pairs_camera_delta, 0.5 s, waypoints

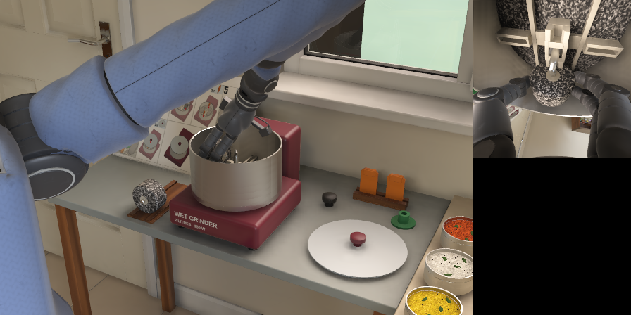R -46 -14 1539, -38 62 68, -49 49 -72, 73, tips 0 -48 177, 15 47 178, -15 47 178. Base. Camera 867, -2 -89 -46

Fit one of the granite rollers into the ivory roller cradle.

position x=+0 y=+3 z=+2 rotation rx=+0.2 ry=-0.6 rz=+0.1 grip=-15 thumb thumb_x=+0 thumb_y=+31 thumb_z=-7 index index_x=+0 index_y=-24 index_z=-4 middle middle_x=+0 middle_y=-24 middle_z=-4 | base forward=+0 left=+0 turn_left=+0.0
